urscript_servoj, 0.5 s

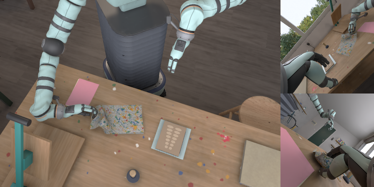R joints 17 42 14 59 151 -109 -63, 447 -401 22, 26 59 -77, 30 70 64, 29, tips 14 20 103, 18 62 105, 3 62 105. L joints 93 44 -73 112 84 -73 70, 470 -29 212, 0 0 -100, -71 71 0, 48, tips 12 -9 104, 18 -69 105, 3 -70 105. Torso joints 218. Camera 888 -377 968, -41 20 -89, 42 91 1
servoj([0.2922, 0.7408, 0.2360, 1.0333, 2.6309, -1.8976, -1.1075]) # right
rq_move(164) # right
set_thumb([0.014, 0.020, 0.103]) # right
set_index([0.018, 0.062, 0.105]) # right
set_middle([0.003, 0.062, 0.105]) # right
servoj([1.6156, 0.7643, -1.2685, 1.9490, 1.4739, -1.2729, 1.2152]) # left
rq_move(104) # left
set_thumb([0.012, -0.009, 0.104]) # left
set_index([0.018, -0.069, 0.105]) # left
set_middle([0.003, -0.070, 0.105]) # left
set_torso([0.218])

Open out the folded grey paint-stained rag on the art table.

servoj([0.2171, 0.8688, 0.2300, 1.2493, 2.5195, -1.8056, -0.9646]) # right
rq_move(46) # right
set_thumb([0.013, -0.009, 0.102]) # right
set_index([0.018, 0.070, 0.105]) # right
set_middle([0.003, 0.070, 0.105]) # right
servoj([1.6155, 0.7669, -1.2677, 1.9518, 1.4742, -1.2730, 1.2158]) # left
set_thumb([0.012, -0.009, 0.105]) # left
set_index([0.018, -0.070, 0.106]) # left
